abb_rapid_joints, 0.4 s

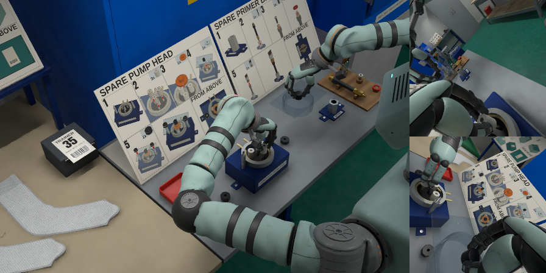R joints 94 84 -75 117 109 -60 34, 496 -198 162, 0 0 -100, 77 64 0, 14, tips 13 25 104, 20 51 105, 6 52 105. L joints 85 44 -61 99 124 -76 -6, 457 -7 119, 0 0 -100, 9 100 0, 10, tips 13 -27 104, 20 -49 105, 5 -50 105. Torso joints 227. Base. Camera -151 780 1160, 51 -48 -71, -70 -71 -3
T_ROB_R: MoveAbsJ [93.6,83.6,-75.3,116.7,108.9,-59.6,33.9], vmax, fine, tool0;
T_ROB_R: g_MoveTo 14.3;
T_ROB_R: Set_thumb [12.7,24.9,103.8];
T_ROB_R: Set_index [20.3,51.2,105.2];
T_ROB_R: Set_middle [6.3,52.3,105.4];
T_ROB_L: MoveAbsJ [84.8,44.2,-61.0,98.8,124.2,-75.9,-5.6], vmax, fine, tool0;
T_ROB_L: g_MoveTo 9.8;
T_ROB_L: Set_thumb [13.2,-27.3,104.1];
T_ROB_L: Set_index [20.0,-49.1,105.4];
T_ROB_L: Set_middle [4.8,-50.3,104.9];
Set_torso [227.5];
Set_base [0.0,0.0,0.0];

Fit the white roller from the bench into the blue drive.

T_ROB_R: g_MoveTo 0.1;
T_ROB_R: Set_thumb [14.6,40.8,98.4];
T_ROB_R: Set_index [18.6,43.3,102.4];
T_ROB_R: Set_middle [5.7,44.3,101.9];
T_ROB_L: MoveAbsJ [83.9,44.0,-61.2,98.9,123.2,-75.3,-6.1], vmax, fine, tool0;
T_ROB_L: g_MoveTo 0.0;
T_ROB_L: Set_thumb [14.9,-43.2,98.7];
T_ROB_L: Set_index [18.3,-40.9,102.3];
T_ROB_L: Set_middle [4.7,-43.2,101.9];
